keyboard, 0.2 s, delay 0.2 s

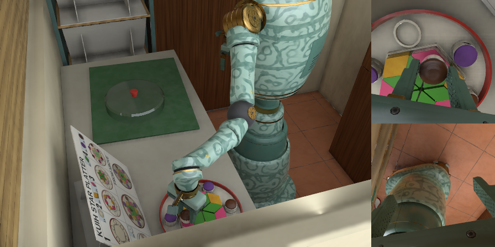R 220 1041 1611, -1 100 -1, 56 1 83, 110. L 3 964 645, 0 100 0, -76 -1 65, 40. Base. Camera 1034, 0 67 74, 100 0 0

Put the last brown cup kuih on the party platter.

L> x5 B -15 12 0.0
